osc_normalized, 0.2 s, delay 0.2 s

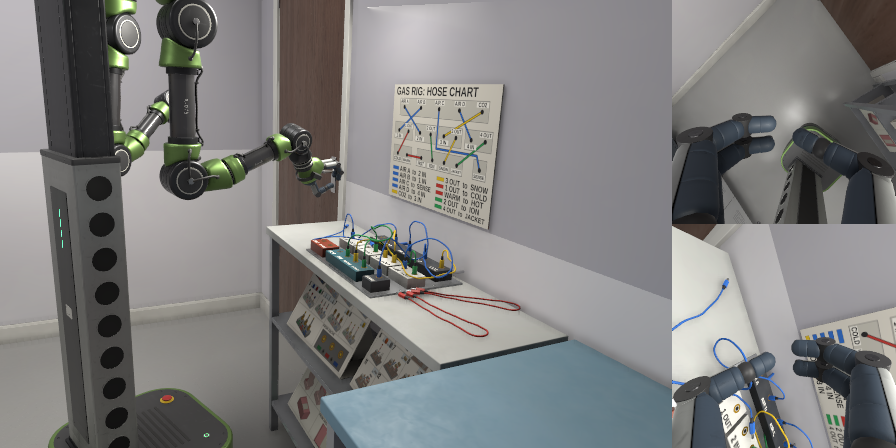R 570 -260 1060, 93 -4 -37, 34 -32 89, 16, tips 0 -17 129, 12 16 130, -12 16 131. L 358 341 1058, 11 33 -94, 48 -84 -24, 16, tips 0 17 130, 12 -16 131, -12 -16 130. Base. Camera -594 -1443 1334, 68 69 -24, 72 -70 3

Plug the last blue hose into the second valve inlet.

[0.104, 0.102, -0.041, -0.225, 0.023, 0.227, 0.76, 0.000, 0.000, 0.000, 0.000, 0.000, 0.000, 0.000, 0.000, 0.000, 0.000, 0.000, 0.000, 0.000, 0.000, 0.000, 0.74, 0.000, 0.000, 0.000, 0.000, 0.000, 0.000, 0.000, 0.000, 0.000, 0.000, 0.000, 0.000]
